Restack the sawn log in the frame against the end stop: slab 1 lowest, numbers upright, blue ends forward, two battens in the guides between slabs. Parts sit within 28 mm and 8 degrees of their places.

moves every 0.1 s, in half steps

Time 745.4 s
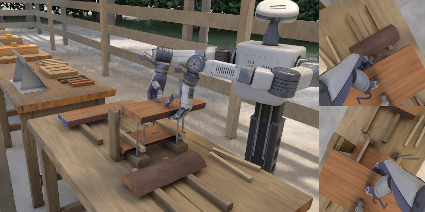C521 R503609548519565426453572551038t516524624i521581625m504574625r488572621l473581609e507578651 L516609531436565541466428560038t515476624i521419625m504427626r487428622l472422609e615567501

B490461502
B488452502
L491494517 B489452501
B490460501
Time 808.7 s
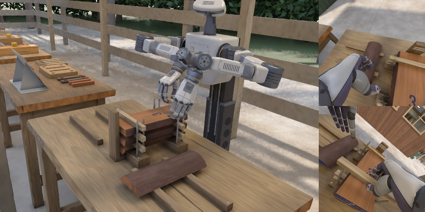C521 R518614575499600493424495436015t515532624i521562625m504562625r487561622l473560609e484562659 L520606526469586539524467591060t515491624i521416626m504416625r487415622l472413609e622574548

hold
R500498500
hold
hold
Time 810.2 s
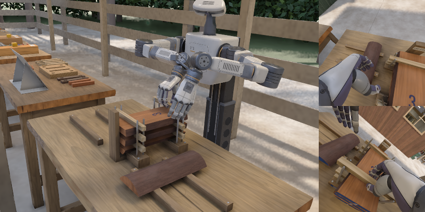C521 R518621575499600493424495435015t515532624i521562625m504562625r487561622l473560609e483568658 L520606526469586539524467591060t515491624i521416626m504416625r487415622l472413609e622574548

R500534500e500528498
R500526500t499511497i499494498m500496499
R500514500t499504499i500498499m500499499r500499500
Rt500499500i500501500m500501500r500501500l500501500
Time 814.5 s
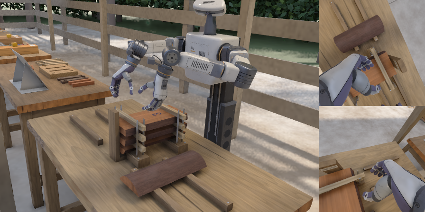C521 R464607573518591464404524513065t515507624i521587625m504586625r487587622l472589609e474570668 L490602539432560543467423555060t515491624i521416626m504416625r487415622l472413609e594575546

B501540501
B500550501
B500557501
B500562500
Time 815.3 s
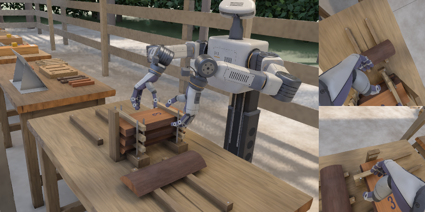C521 R494607532518592464404524513065t515507624i521587625m504586625r487587622l472589609e502570629 L520603499432559543467423554060t515491624i521416626m504416625r487415622l472413609e623575507

B500553501
B501546501
B501537500
B500525500
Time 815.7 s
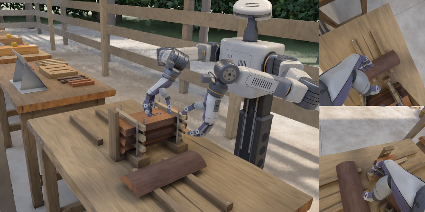C521 R507607515518592464404524513065t515507624i521587625m504586625r487587622l472589609e514570612 L532603482432559543467423554060t515491624i521416626m504416625r487415622l472413609e636575490

B500513500
hold
hold
hold
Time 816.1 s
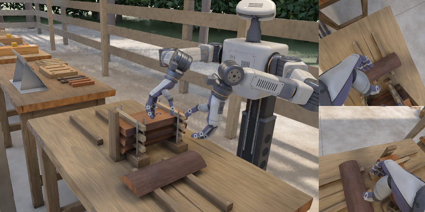C521 R508607513518592464404524513065t515507624i521587625m504586625r487587622l472589609e516570609 L534603480432559543467423554060t515491624i521416626m504416625r487415622l472413609e638575488

hold
hold
R513516496499510496500 L498522498 B500500500
R521536497495522491500 L494544501
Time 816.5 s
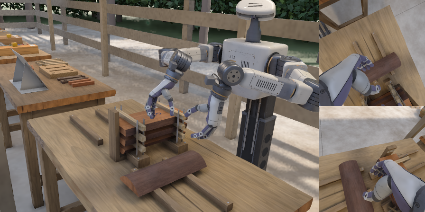C521 R509608513518591463404525515065t515507624i521587625m504586625r487587622l472589609e516571609 L534604479432559543467423554060t515491624i521416626m504416625r487415622l472413609e638575488

R521562493492534485500 L487572504
R515578484489546480500 L482588501
R500588476488552476500 L478602498
R481588470488554476500e530524469 L474602498500502500500
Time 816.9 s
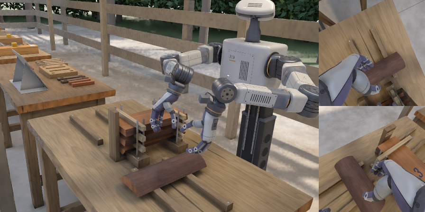C521 R512622510517586452417539539065t515507624i521587625m504586625r487587622l472589609e520579605 L530621480432559543467423554060t515491624i521416626m504416625r487415622l472413609e636582489

R468586472490552478500e532508467 L467594501
R469580477489546482500e534518465 L463584504
R480568484492534486500 L473570504
R489550492495522491500 L487548502
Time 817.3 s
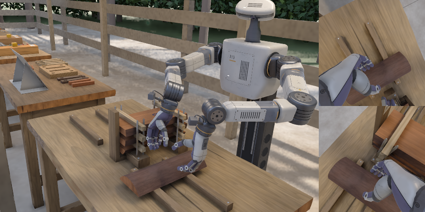C521 R506639504512580442439552559065t515507624i521587625m504586625r487587622l472589609e527583599 L524638481432559544468423555060t515491624i521416626m504416625r487415622l472413609e630589491

R496526497 L498526500
R500510500 L500508500
R500500500500500500500
hold
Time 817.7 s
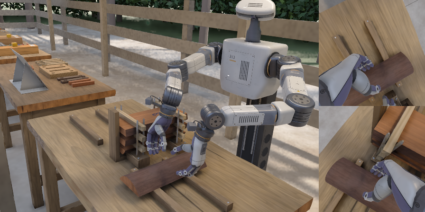C521 R506642504511580440442554562065t515507624i521587625m504586625r487587622l472589609e528585598 L524641480432559543468423555060t515491624i521416626m504416625r487415622l472413609e629591492

hold
R500522500 L500510500
R502542500 L500522502
R502556500 L500538502
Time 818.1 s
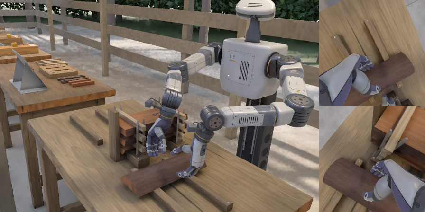C521 R505646504511580440443554562065t515507624i521587625m504586625r487587622l472589609e529587598 L524643481432559543468423555060t515491624i521416626m504416625r487415622l472413609e629591492

R503552496 L498546502
R508540491 L498550502
R513526486498502498500t500497500i500503500m500504500r500504500l500502499 L499552504
R510516491493500493500 L497544504
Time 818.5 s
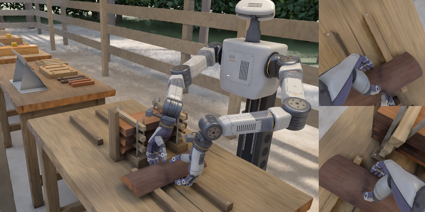C521 R506654503510580440443554562066t515507624i521587625m504588625r487587622l472589609e533590596 L523653481432559544468423555060t515491624i521416626m504416625r487415622l472413609e628596494

R505520495484500487500t500501500i500499500m500500501r500497500l500498500 L495534505
R503528496477500482500t501510500i500493500m499496501 L488520508
R503524496471500477500t501511500r500499500l500494501 L486510512
R505512495471500477500t500508500r500499500e462520544 L487500516
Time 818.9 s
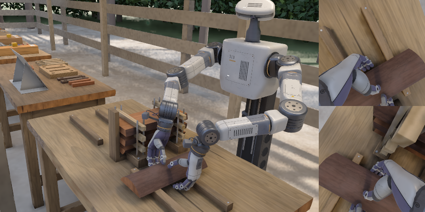C521 R507658502518569430450568554061t516510624i521586625m504586625r487586622l472587609e528595602 L521658483432559543467423555060t515491624i521416626m504416625r487415622l472413609e626598495

R505502495475500482500t500507500i500495501m500497500r500499500l500495500 L491496517
R505498495t500508499i500495500m500497499r500499500l500496500 L494496511
R503498494t500505500i500494500m500497500r500499500l500499500
Rt499502500i500495500m500498500l500499500
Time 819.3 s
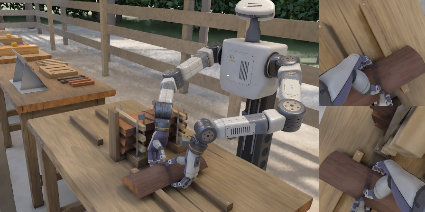C521 R508658501524559423456577546053t516515624i521584625m504583625r487586622l472583609e524597606 L520658486432559543467423555060t515491624i521415626m504416625r487415622l472413609e625598495

R502498498500500500500t499503500i500494500m500498500l500498500 Lt500493500i500499500m500506500r500506500l500506500
Rt500510499i500491500m500497500r500498500 Lt500487500m500512500r500512500l500513500
Rt500511499 Lt500487500m500512500r500512500l500512500
R500498498500500500500t500514498i500488499m500496500l500497500 Lt500489500m500508500r500513500l500499500
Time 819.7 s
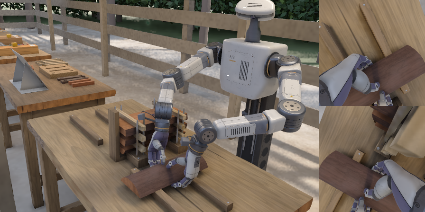C521 R508658501524559423456577545050t516516624i521583625m504580625r487584622l472582609e524597607 L520658485432559543468423555048t515483625i521414626m504424626r487425622l472421609e625598495

Rt500515498i500487499m500496500r500498500 Lt500496499i500503500m500500499r500499500l501501500
Rt500515497i500486498m500496499r500498500 Lt501483496i500510499m501503498r500496499l501502500
Rt500516497i500485498m500496499r500497500l500496501 Lt502472492i500516498m501507497l500503500
Rt500518496i500485498 Lt502470491i500516498m501510497r500499499l500503500
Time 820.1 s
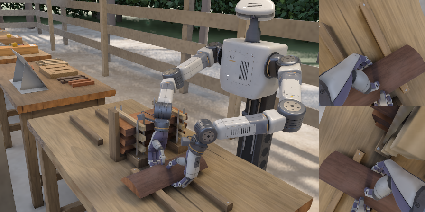C521 R508658501524558422456578545046t516518624i521581625m504576625r487582622l472581609e524597607 L520657485432559544468423555046t515481624i521417625m504424625r487424622l472420609e625598495

Rt500519496i500485498r500497499 Lt502468490i500517498m500512497r501504499l500504500
Rt500520496r500497499l501497500 Li500517498m500513497
Rt500521495i500484498r500497500l501498500 Ll500505501
Rt500522495m500497499r500497500 Lr500503500
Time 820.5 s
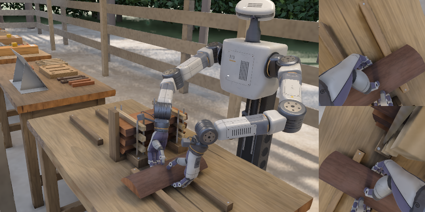C521 R508658501525558422457578544045t516518624i521581625m504576624r487579621l473581609e524597607 L520658485432558544469422554044t516480624i521418625m504425625r488425621l472420609e626598495

Rt500523495i500483498r500497500l500497500
Rt499524494i500482498m500496499r500497500
R508486503t500525494r500497500 L503488507t500470491i499517498r500504499l501503500
R515464509t500527493i500481497r500497500l500496501 L508466512
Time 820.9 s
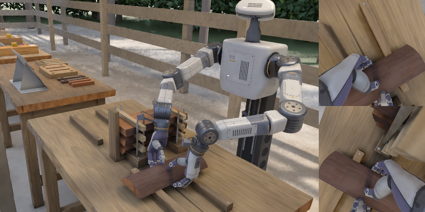C521 R508657501525557422457579544045t516519624i521581625m504576624r487575621l473581609e523597608 L520657485431557545469421553042t516478624i521418625m504425626r487426621l472421609e626598495

R522434514t500527493i500480497m500495499r500497500 L517436517
R531406519t499528492i500478496r500496500 L526408525
R536392528 L531394532
R534388536t499530491m500495499l500497500 L530390540
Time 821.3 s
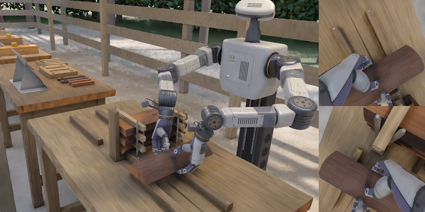C521 R513642505525557422457579544044t517519624i520581625m504575624r487573622l472580609e516591613 L525642489431557545469421553041t516478624i520418625m504425626r487426621l473421609e633592491

R524396549r501499500 L520398552
R513404565 L508408570
R505414580 L500416585t499471491i501517498
R501416587 L496418593
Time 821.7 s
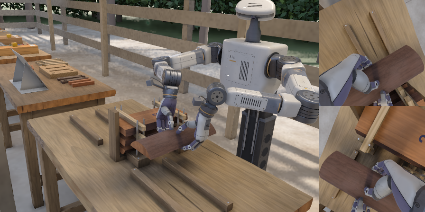C521 R516624517525557422457579544044t517520624i520581625m504576625r488573622l472580609e508584625 L528624501431557545469421553041t517478624i520418625m504425626r487426621l473421609e635585489

R497420591 L490422596494502497500
R488430593t498529492r500498499l501496500 L483432599
R473444597505502505500 L469446600e433466515
R459462599 L454462602t498471491m501513496l500503500
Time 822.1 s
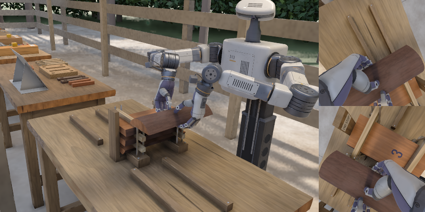C521 R513611536524557421457579544044t517520624i520581625m504575625r488573621l473580609e501578642 L525611519431557545470421553042t516478624i521418625m504425626r487426621l473421609e627580491

R447476597t497529492m501495499r500497499 L442478602
R439488595 L434490600
R438492593 L431494596
R438494589 L434496592
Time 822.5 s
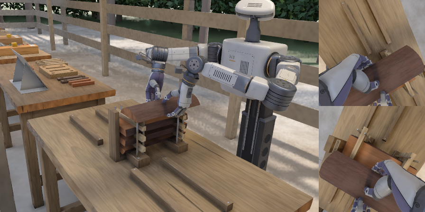C521 R500608555524557421458579544044t517520624i520581625m504575625r488573621l473580609e499578661 L512608539432557545470421553042t516478624i521418625m504425626r487426621l473421609e610578497

R448496578 L444496582494502497500
R461496560 L457496564t497471491l500504500
R478494537t496529491l500496501 L473496540
L489496518
